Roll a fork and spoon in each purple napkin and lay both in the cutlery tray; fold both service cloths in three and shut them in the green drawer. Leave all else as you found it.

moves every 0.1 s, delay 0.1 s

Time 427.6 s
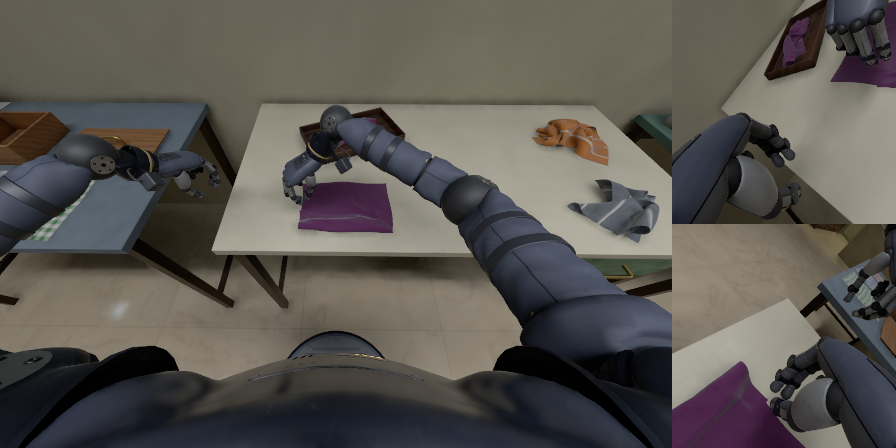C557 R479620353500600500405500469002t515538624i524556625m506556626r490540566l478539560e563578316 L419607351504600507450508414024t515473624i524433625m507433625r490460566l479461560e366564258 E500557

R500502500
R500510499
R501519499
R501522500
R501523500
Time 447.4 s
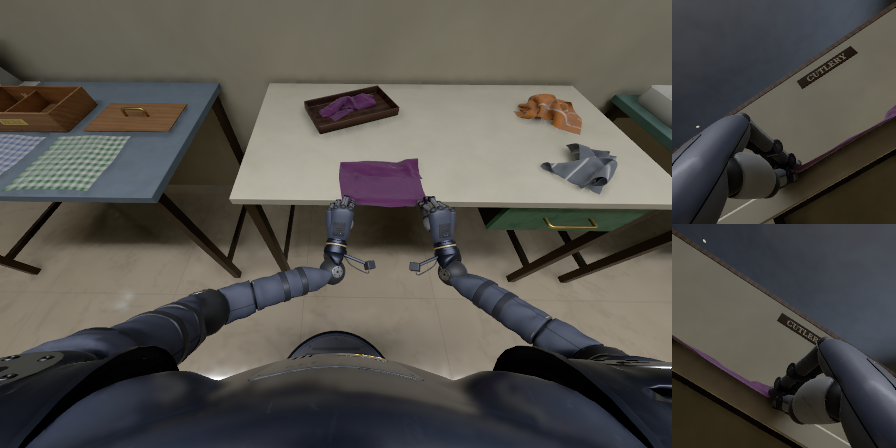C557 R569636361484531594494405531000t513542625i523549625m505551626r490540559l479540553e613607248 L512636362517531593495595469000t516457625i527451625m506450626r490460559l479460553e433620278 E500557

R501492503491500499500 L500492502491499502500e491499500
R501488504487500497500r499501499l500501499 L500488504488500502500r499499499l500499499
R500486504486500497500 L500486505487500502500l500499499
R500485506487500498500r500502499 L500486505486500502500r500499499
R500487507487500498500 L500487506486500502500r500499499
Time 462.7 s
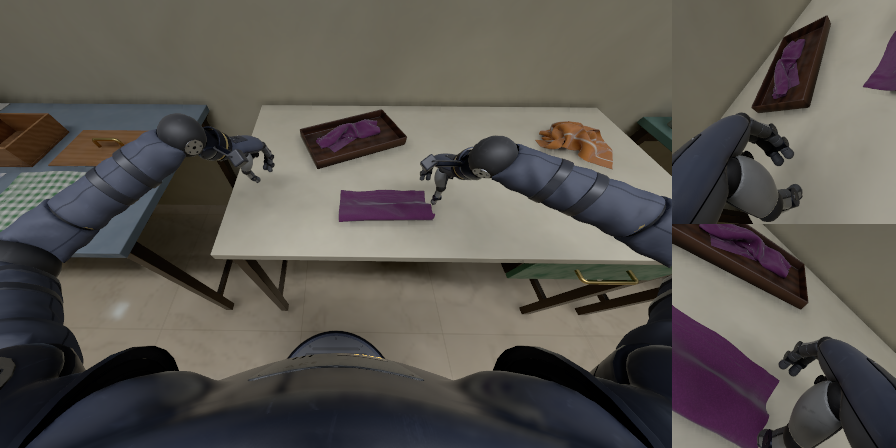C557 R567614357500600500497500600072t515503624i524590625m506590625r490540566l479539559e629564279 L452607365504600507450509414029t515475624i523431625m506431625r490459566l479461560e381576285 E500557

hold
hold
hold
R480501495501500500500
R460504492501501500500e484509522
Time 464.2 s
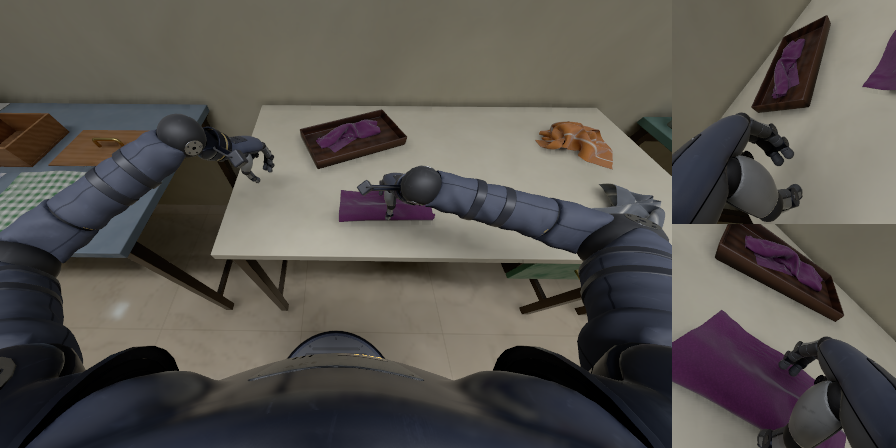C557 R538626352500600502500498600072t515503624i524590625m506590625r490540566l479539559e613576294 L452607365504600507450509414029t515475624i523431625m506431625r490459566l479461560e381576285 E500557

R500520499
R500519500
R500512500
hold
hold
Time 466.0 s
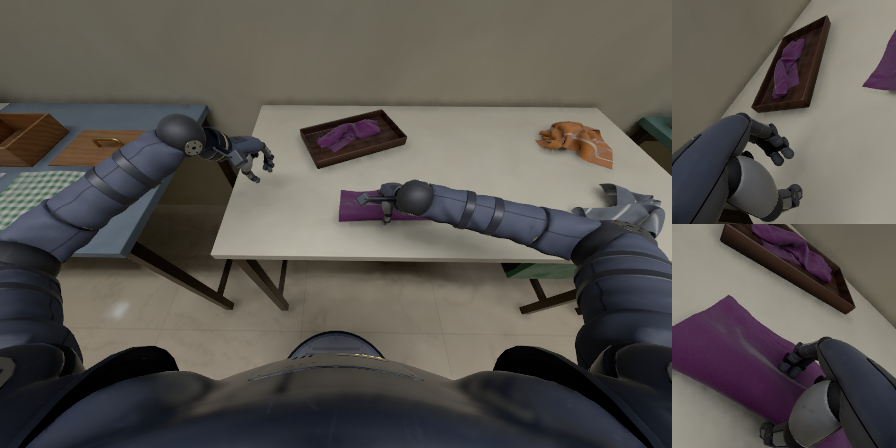C557 R538634352500600502500498600056t515513624i523585625m506585625r490540564l479539557e612580293 L452607365504600507450509414029t515475624i523431625m506431625r490459566l479461560e381576285 E500557

R500501500501500500500t501517497i500488499m500489499r500500497l501500497
Rt501514498i500489499m500490499r500500497l500500498
R500500499501500500500i500492499m500492499r500500497l500500498
Rt500501500m500495500r500501497l500500498
R500500499501500500500t499498501m500498501r500500498
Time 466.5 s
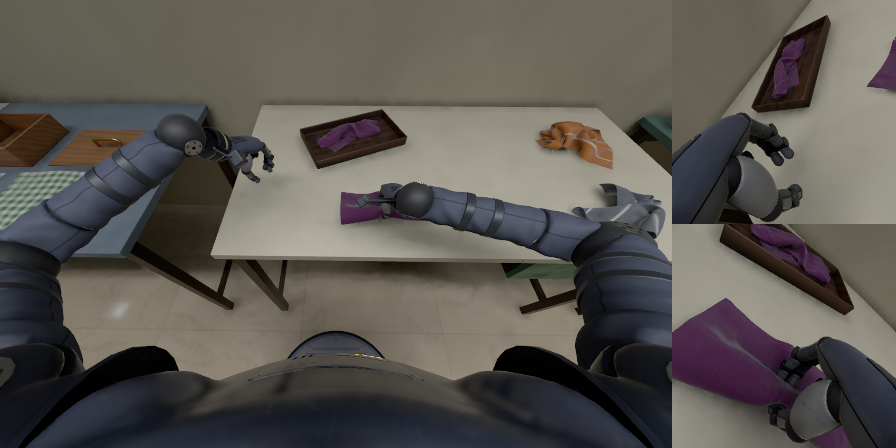C557 R538634352500600504500496600022t516533622i523570624m506570623r490540559l479539554e612580292 L451607365504600507450508414029t515475624i523431625m506431625r490459566l479461560e381576285 E500557

Rt499495501i500500501m500500501r500500501l500500501
R500500500501500500500t499492502i500503501m500503501r500500508l500500507
R500500500t499491502i500501501m500501501r500500505l500500505
R500500499501500500500t499496502i500497500m500498501r499500505l500500504
Rt500503500m500498500r499500501
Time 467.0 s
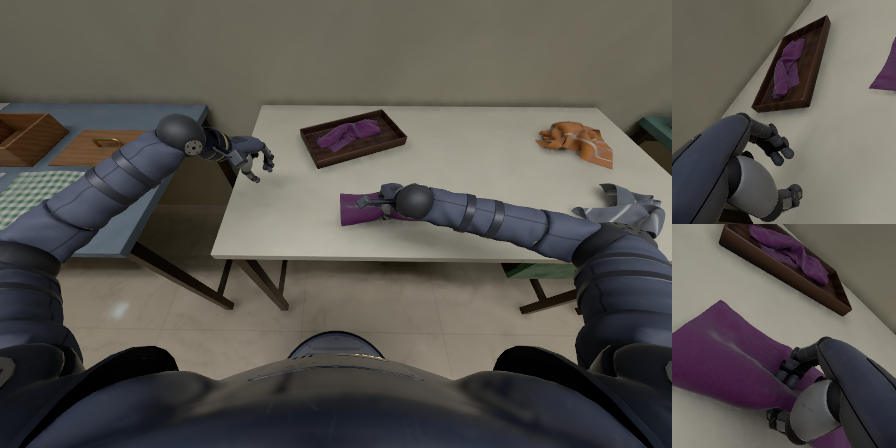C557 R538634352500600505500495600029t515526624i523571626m506571625r491540564l479539558e613580292 L451607365504600507450509414029t515475624i523431625m506431625r490459566l479461560e381576285 E500557

Rt501513497i500493498m500494498r500501498l500501499
R500502500501500500500t502520494i499490497m500491496r500500497l501500497
R500501500m500492498r500500497l501501497
Rt501510497i499494499m500495499r500500497l501501498
Rm500496499r500500497l500500498
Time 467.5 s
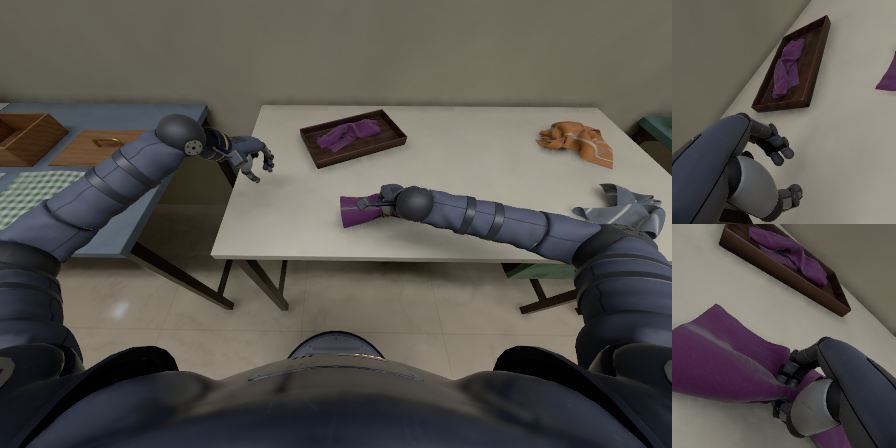C557 R538634351500600507500493600006t516541620i523562623m506563623r490540562l479540556e613581291 L451607365504600507450508414029t515475624i523431625m506431625r490459566l479461560e381576285 E500557

R500500499501500500500t501507498i500495499m500495499l500500498
Rt501508498i500494499m500494499r500501497l500500498
Rt501509497r500501497l500501498
R500501499501500500500t501510497i499493499m499493498l500501498
R500501499t501511496i499493498r500501498l500501498
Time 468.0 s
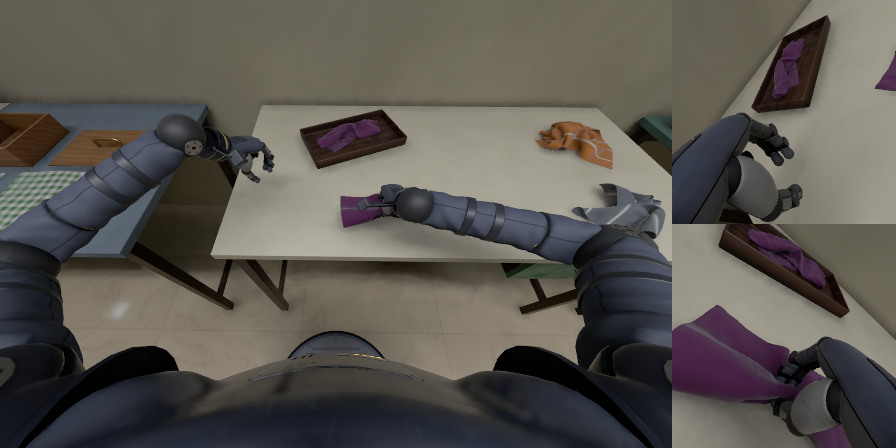C557 R538634351500600508500492600006t516541621i523561624m507562624r490541558l478541553e613581291 L451607365504600507450509414029t515475624i523431625m506431625r490459566l479461560e381576285 E500557

Ri499492498m499493497
Rt501512496m500492497r499501499l500501499
Rr499502499
hold
Rt501513495i499492497
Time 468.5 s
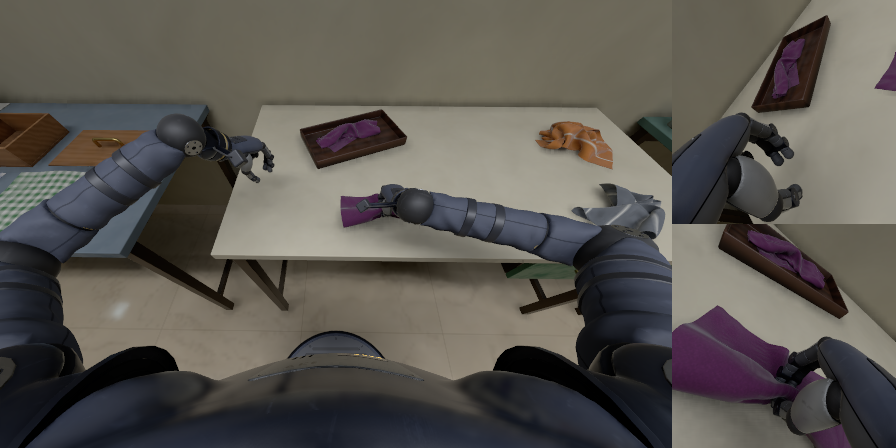C557 R538634351500600509500491600005t516540622i523560625m506561624r490543556l478542551e613581291 L452607365504600507450509414029t515475624i523431625m506431625r490459566l479461560e381576285 E500557

hold
Rm499492497
hold
hold
hold
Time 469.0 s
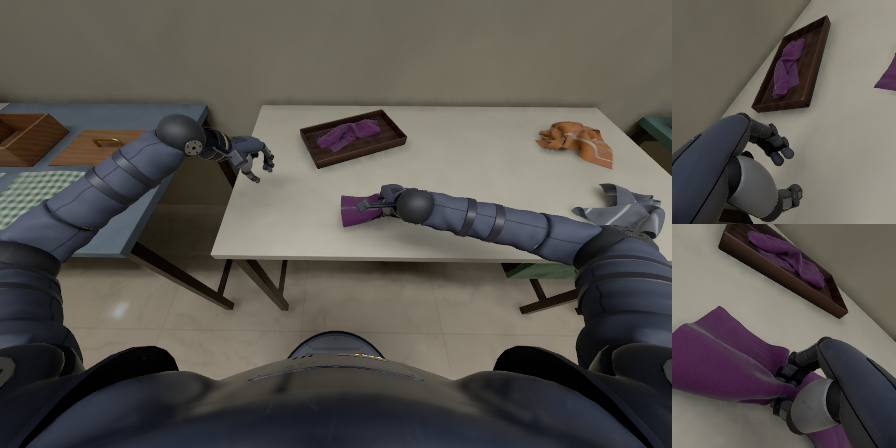C557 R538634351500600509500491600005t516540622i524560625m506561624r490543556l478542551e613581291 L452607365504600507450509414029t515475624i523431625m506431625r490459566l479461560e381576285 E500557

hold
R501499501500499500500
R501495501
R500493502500498500500t501510496i499494498m500494498
R500493502500498500500t500504499i499497500m500497500r500500501l501499501
R500492502500498500500t500505498m500498499
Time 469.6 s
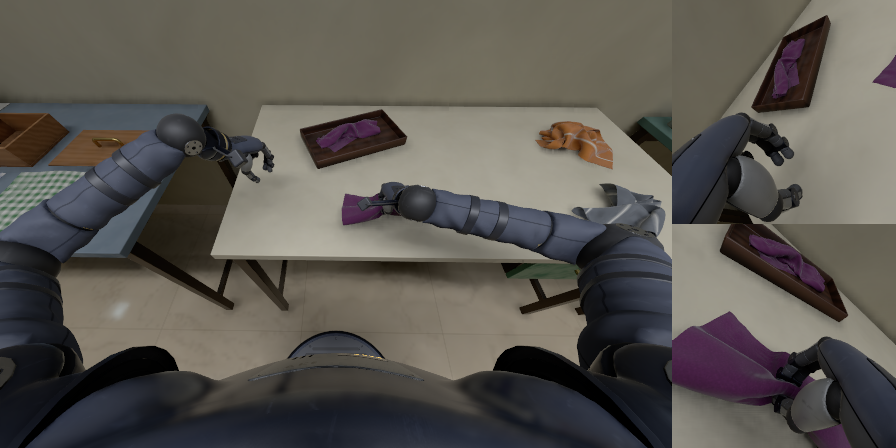C557 R538632352500600509497491600000t516544621i523558624m506557623r490543556l478542551e613580291 L451607365504600507450508414029t515475624i523431625m506431625r490459566l479461560e381576285 E500557

R500491501500497500500t500507498i499495499m500497499r500499501
R500491502t501509497i499494498m500496498
R500492502500498500500t501510497
R500492501500498500500t501511495i499493497m500495498r500501500
R500492501500498500500t501512495i499492497m500494498r500501499
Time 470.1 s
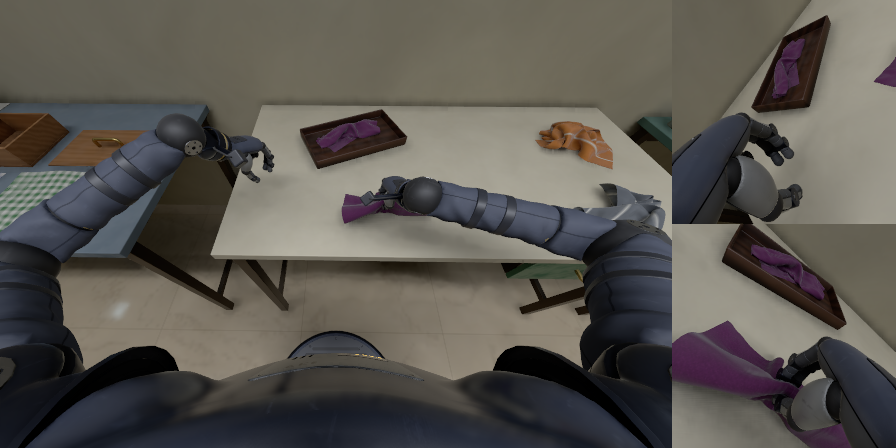C557 R538627353500600509493491599000t516544622i523557625m506557623r490542557l478541552e614578291 L451607365504600507450508414029t515475624i523431625m506431625r490459566l479461560e381576285 E500557

R500495501l500501499
hold
hold
hold
hold
R499498507500497500500
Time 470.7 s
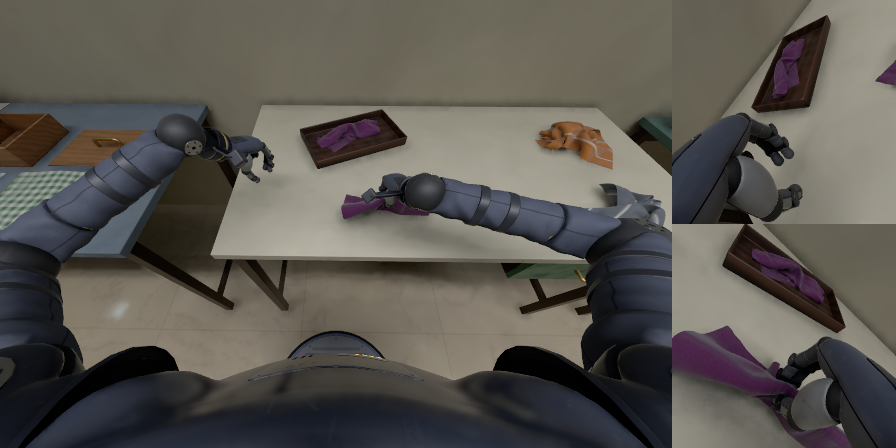C557 R538626353499600509492491599000t516544622i523557624m506556624r490543556l478542551e615576291 L451607365504600507450508414029t515475624i523431625m506431625r490459566l479461560e381576285 E500557

R498496514500494500500
R497494517500494500500e498493506
R497494516500494501500e498492506
R497495516500494501500e498493506
R498495516501494500500 Le498496500
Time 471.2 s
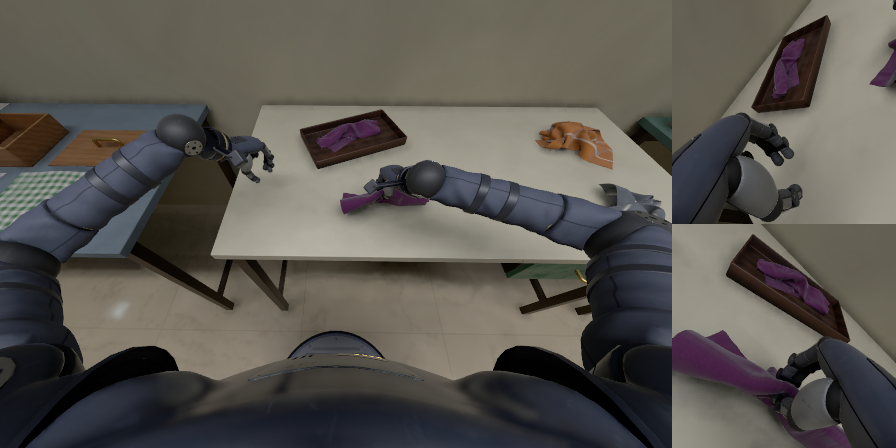C557 R537624360498600508483492598000t516544622i523557624m506556624r490543556l478542551e614574294 L451607365504600507450508414029t515475624i523431625m506431625r490459566l479461560e381576285 E500557

R498495516501494500500
R498495516500495500500
R497495516500495500500
R497495515500495500500
R499496509500497500500
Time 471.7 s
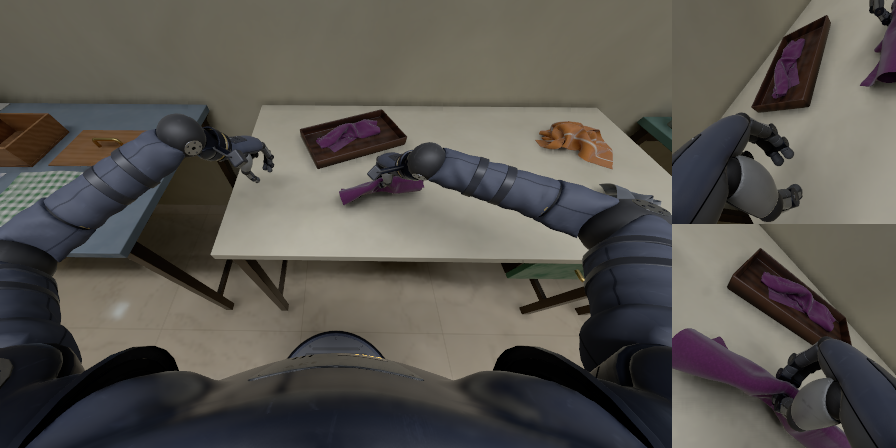C557 R536622369498600508472491596000t516544622i523557624m506556624r490543556l478542551e612571297 L451607365504600507450508414029t515475624i523431625m506431625r490459566l479461560e381575285 E500557

hold
hold
hold
R500500500
hold
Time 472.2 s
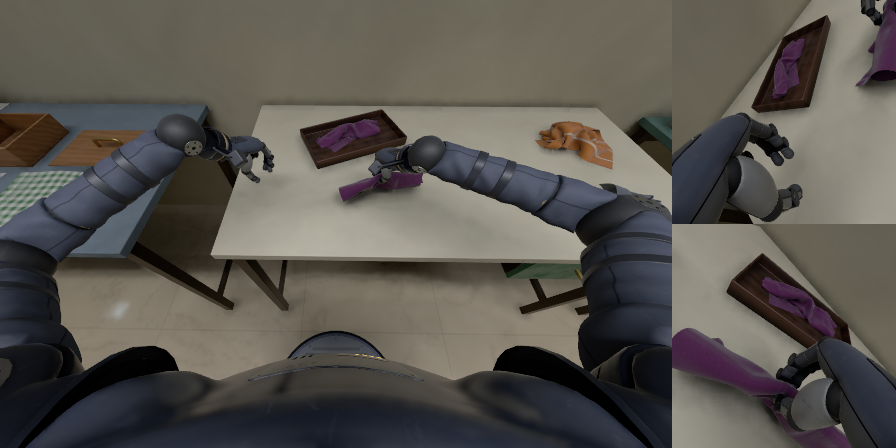C557 R535621371497600508470491595000t516544622i523557624m506556624r490543556l478542551e611571298 L451607365504600507450508414029t515475624i523431625m506431625r490459566l479461560e381575285 E500557

hold
B501500500
B503500500
B505500500
B506500500
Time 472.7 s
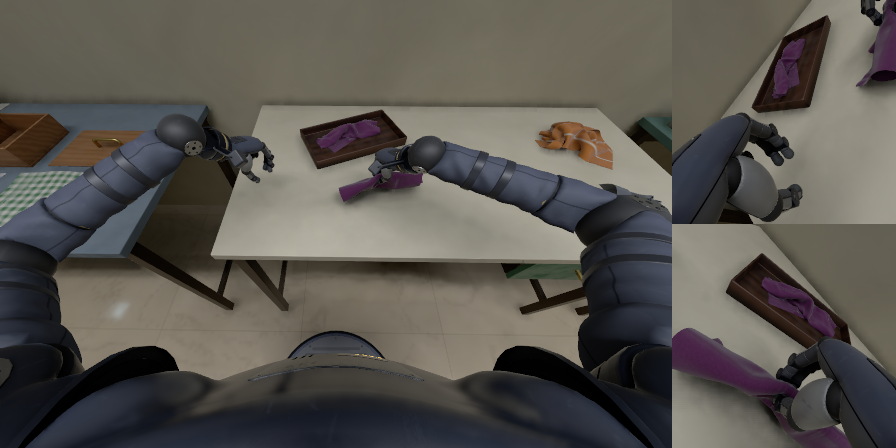C557 R535621371497600508470491595000t516544622i523557624m506556624r490543556l478542551e611571298 L451607365504600507450509414029t515475624i523431625m506431625r490459566l479461560e381575285 E500557

B507500500
B508500500
B508500500
B509500500
B510500500
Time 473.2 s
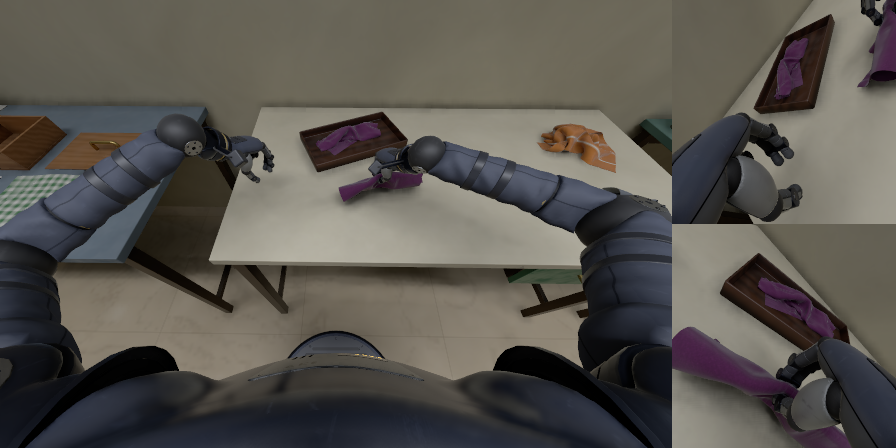C557 R535621371497600508470491595000t516544622i523557624m506556624r490543556l478542551e611571298 L451607365504600507450508414029t515475624i523431625m506431625r490459566l479461560e381575285 E500557

B510500500
B510500500
B510500500
B510500501
B509500501
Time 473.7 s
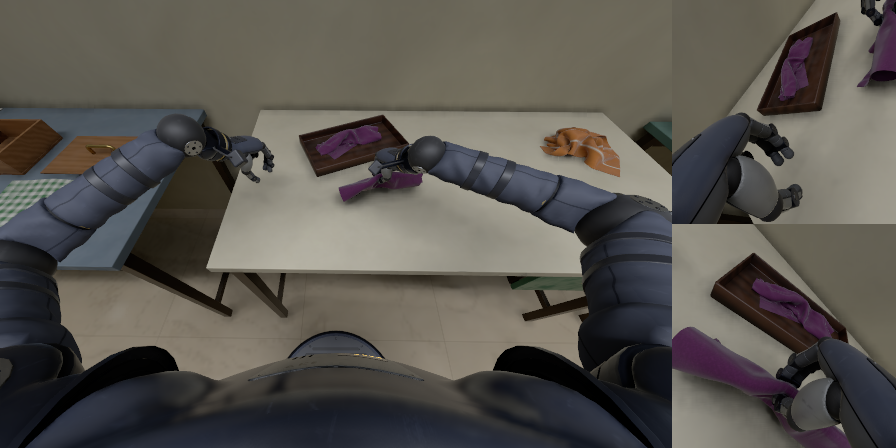C557 R535621371497600508470491595000t516544622i523557624m506556624r490543556l478542551e611571298 L451607365504600507450508414029t515475624i523431625m506431625r490459566l479461560e381575285 E500557

B508500500
B507500500
B506500500
B504500500
B503500500
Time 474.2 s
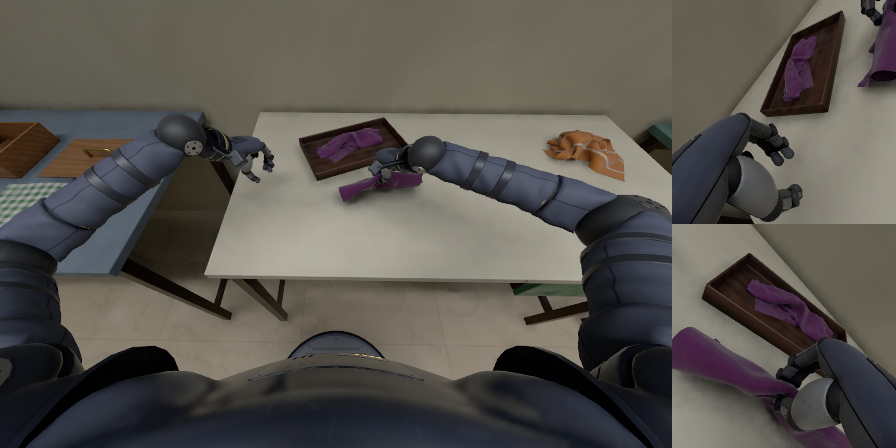C557 R535621371497600508470491595000t516544622i523557624m506556624r490543556l478542551e611571298 L451607365504600507450508414029t515475624i523431625m506431625r490459566l479461560e381575285 E500557

hold
hold
B502500500
B504500500
B505500500
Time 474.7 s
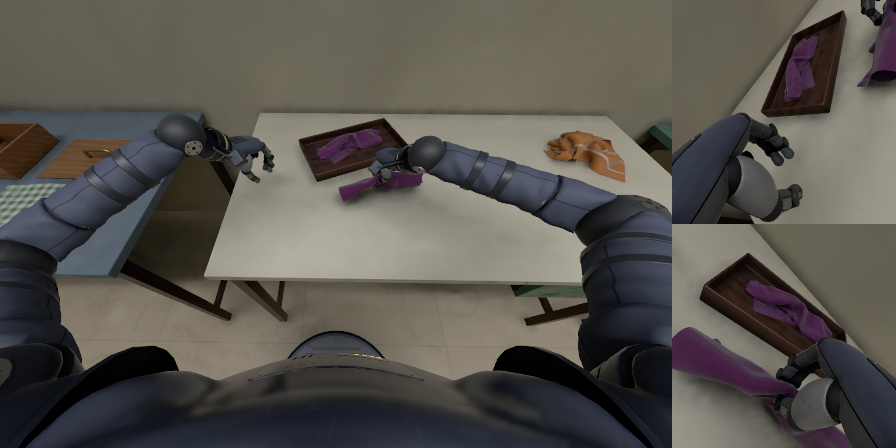C557 R535621371497600508470491595000t516544622i523557624m506556624r490543556l478542551e611571298 L451607365504600507450509414029t515475624i523431625m506431625r490459566l479461560e381575285 E500557

B507500500
B509500500
B509500500
B509500500
B509500500
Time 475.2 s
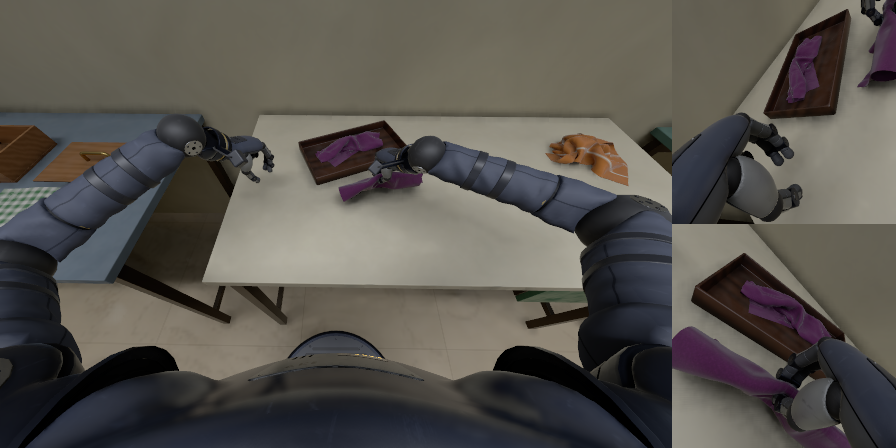C557 R535621371497600508470491595000t516544622i523557624m506556624r490543556l478542551e611571298 L451607365504600507450508414029t515475624i523431625m506431625r490459566l479461560e381575285 E500557

B509500500
B509500500
B508500500
B506500500
B503500500
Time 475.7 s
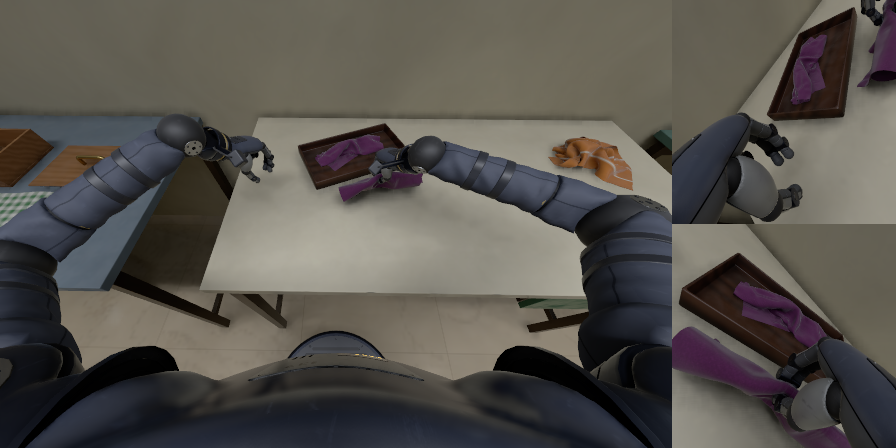C557 R535621371497600508470491595000t516544622i523557624m506556624r490543556l478542551e611571298 L451607365504600507450508414029t515475624i523431625m506431625r490459566l479461560e381575285 E500557

B502500500
hold
hold
R500499501
R497497505500499500500
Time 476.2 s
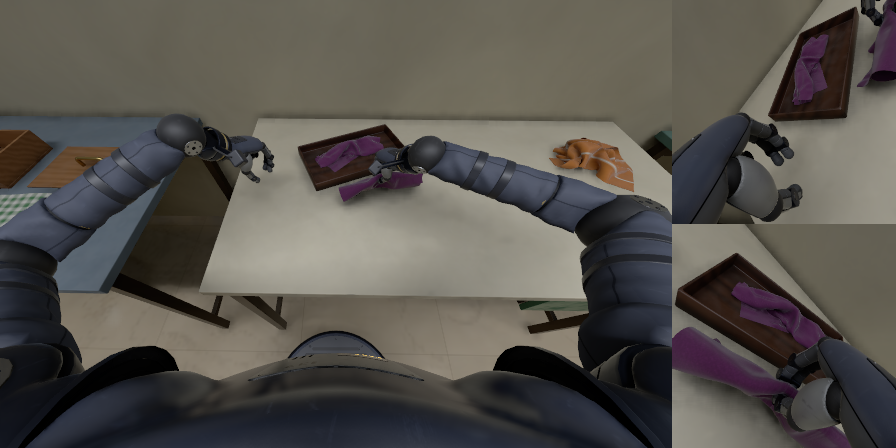C557 R535621371497600508470491595000t516544622i523557624m506556624r490543556l478542551e611571298 L451607365504600507450508414029t515475624i523431625m506431625r490459566l479461560e381575285 E500557

R495494509500497500500
R494493511500497500500
R494493511500497500500
R494494511500497500500
R495494510501497500500
